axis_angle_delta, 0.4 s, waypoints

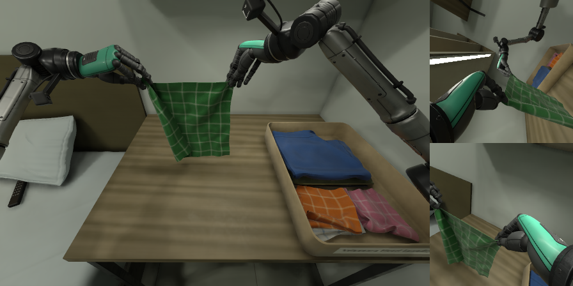R 611 -45 1114, 16 44 -88, 95 16 25, 0, tips 12 45 125, 22 50 125, 2 50 127, -12 47 122, -27 49 109. L 599 191 1111, 38 -67 -64, 22 74 -64, 0, tips 9 -53 120, 20 -39 121, 11 -59 129, -13 -47 122, -27 -49 109. Base. Head 0 32. Camera 155 0 1283, 76 0 -65, 0 -100 0

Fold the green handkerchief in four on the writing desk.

right position: 1.0 0.0 -0.3; rotation: -0.27 -0.95 -0.18 0.1; thumb: 0.8 3.9 -2.1; index: -0.3 -2.3 -1.1; middle: 0.4 -1.4 -0.8; ring: 0.0 0.0 0.0; little: 0.0 0.0 0.0
left position: 0.7 0.0 -0.2; rotation: -0.07 -0.98 -0.17 12.9; thumb: 1.0 -2.5 -1.5; index: -0.1 0.9 -0.5; middle: -0.5 2.0 -1.0; ring: 0.0 0.0 0.0; little: 0.0 -0.1 0.0
base: 0.0 0.0 0.0
